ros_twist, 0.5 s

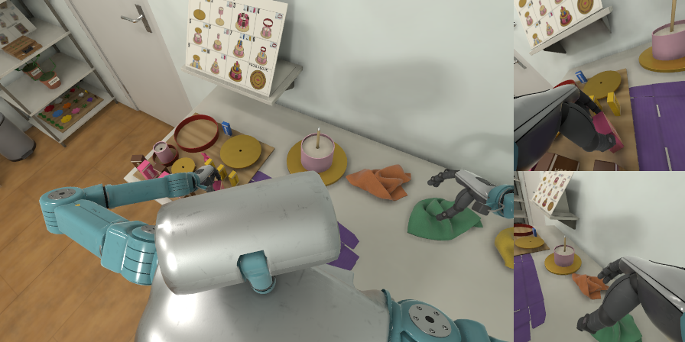R 421 -319 295, -7 42 -90, 99 17 0, 81, tips 15 -2 124, 21 95 126, 4 95 125. L 410 334 98, 7 -26 -96, -97 -26 0, 28, tips 15 -16 124, 15 -76 126, 6 -44 74. Base. Camera -28 -77 990, 50 27 -83, 32 -94 -12

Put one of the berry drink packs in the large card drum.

right_twist: {linear: {x: 0.000, y: 0.000, z: 0.000}, angular: {x: 0.00, y: 0.00, z: 0.00}}
right_gripper: {position: 0.082}
right_thumb: {thumb_x: 0.000, thumb_y: 0.000, thumb_z: 0.000}
right_index: {index_x: 0.000, index_y: 0.000, index_z: 0.000}
right_middle: {middle_x: 0.000, middle_y: 0.000, middle_z: 0.000}
left_twist: {linear: {x: 0.003, y: -0.012, z: 0.055}, angular: {x: 0.01, y: 0.00, z: -0.01}}
left_gripper: {position: 0.012}
left_thumb: {thumb_x: 0.002, thumb_y: -0.032, thumb_z: -0.007}
left_index: {index_x: 0.002, index_y: 0.029, index_z: -0.007}
left_middle: {middle_x: 0.000, middle_y: 0.000, middle_z: -0.010}
cmd_vel: {linear: {x: 0.000, y: 0.000}, angular: {z: 0.000}}
